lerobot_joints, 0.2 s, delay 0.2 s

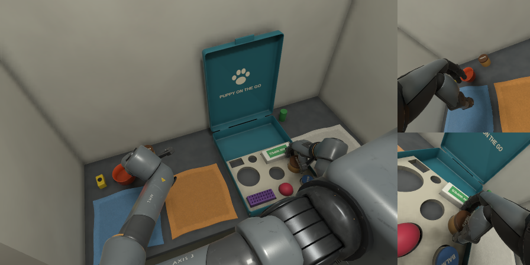R joints -28 16 -39 124 -29 -65 47, 365 -133 72, -1 1 -100, 99 -14 -1, 64, tips 17 6 124, 27 86 125, 6 86 124, -13 40 66. L joints 6 90 -34 119 36 -48 72, 526 411 198, 0 2 -100, -96 -29 -1, 51, tips 17 -13 123, 27 -81 125, 6 -81 124, -13 -40 66. Torso joints 753. Base. Camera 6 382 930, 61 -23 -76, -44 -89 -9
{"right_j1.pos": -28.0, "right_j2.pos": 16.0, "right_j3.pos": -38.8, "right_j4.pos": 123.8, "right_j5.pos": -29.1, "right_j6.pos": -65.0, "right_j7.pos": 46.5, "right_grip.pos": 67, "right_thumb_x.pos": 16.9, "right_thumb_y.pos": 5.9, "right_thumb_z.pos": 123.6, "right_index_x.pos": 27.2, "right_index_y.pos": 86.5, "right_index_z.pos": 124.7, "right_middle_x.pos": 5.6, "right_middle_y.pos": 86.3, "right_middle_z.pos": 124.2, "right_ring_x.pos": -13.1, "right_ring_y.pos": 40.1, "right_ring_z.pos": 66.2, "left_j1.pos": 6.2, "left_j2.pos": 89.5, "left_j3.pos": -33.6, "left_j4.pos": 118.6, "left_j5.pos": 35.8, "left_j6.pos": -48.0, "left_j7.pos": 72.5, "left_grip.pos": 54, "left_thumb_x.pos": 16.7, "left_thumb_y.pos": -12.8, "left_thumb_z.pos": 123.5, "left_index_x.pos": 26.7, "left_index_y.pos": -80.9, "left_index_z.pos": 124.8, "left_middle_x.pos": 5.6, "left_middle_y.pos": -80.7, "left_middle_z.pos": 124.5, "left_ring_x.pos": -13.1, "left_ring_y.pos": -40.1, "left_ring_z.pos": 66.5, "t1.pos": 753.1, "forward.pos": 0.0, "left.pos": 0.0, "turn_left.pos": 0.0}

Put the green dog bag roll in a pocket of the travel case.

{"right_j1.pos": -28.0, "right_j2.pos": 15.9, "right_j3.pos": -39.0, "right_j4.pos": 125.5, "right_j5.pos": -28.9, "right_j6.pos": -66.6, "right_j7.pos": 45.7, "right_grip.pos": 67, "right_thumb_x.pos": 16.7, "right_thumb_y.pos": 5.6, "right_thumb_z.pos": 123.6, "right_index_x.pos": 27.3, "right_index_y.pos": 86.3, "right_index_z.pos": 124.6, "right_middle_x.pos": 5.6, "right_middle_y.pos": 86.4, "right_middle_z.pos": 124.2, "right_ring_x.pos": -13.2, "right_ring_y.pos": 40.0, "right_ring_z.pos": 66.3, "left_j1.pos": 6.2, "left_j2.pos": 89.5, "left_j3.pos": -33.6, "left_j4.pos": 118.6, "left_j5.pos": 35.8, "left_j6.pos": -47.9, "left_j7.pos": 72.5, "left_grip.pos": 54, "left_thumb_x.pos": 16.8, "left_thumb_y.pos": -12.6, "left_thumb_z.pos": 123.5, "left_index_x.pos": 26.2, "left_index_y.pos": -81.2, "left_index_z.pos": 124.8, "left_middle_x.pos": 5.6, "left_middle_y.pos": -80.8, "left_middle_z.pos": 124.4, "left_ring_x.pos": -13.2, "left_ring_y.pos": -40.2, "left_ring_z.pos": 66.1, "t1.pos": 753.1, "forward.pos": 0.0, "left.pos": 0.0, "turn_left.pos": 0.0}
